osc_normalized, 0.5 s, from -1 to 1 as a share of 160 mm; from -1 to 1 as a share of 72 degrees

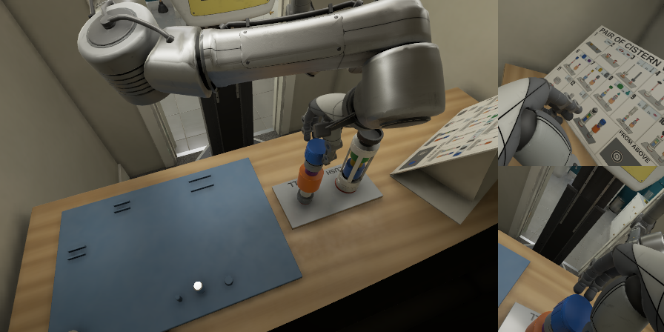R 557 42 211, 0 0 -100, -99 10 0, 51, tips 13 17 134, 25 85 136, 7 84 135, -11 43 71. L 399 362 133, 89 -6 -46, -7 -100 0, 104, tips 9 10 133, 25 -112 135, 6 -113 135, -11 -113 131. Base. Camera 845 -191 600, -59 18 -79, 33 94 -3

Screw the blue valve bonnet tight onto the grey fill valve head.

[0.000, 0.000, 0.000, 0.000, 0.000, 0.000, 0.23, 0.008, 0.031, 0.000, 0.002, -0.045, 0.000, 0.000, -0.031, 0.000, 0.000, 0.000, 0.000, 0.000, 0.000, 0.000, 0.000, 0.000, 0.000, -1.00, 0.000, 0.000, 0.000, 0.000, 0.000, 0.000, 0.000, 0.000, 0.000, 0.000, 0.000, 0.000, 0.000, 0.000, 0.000]
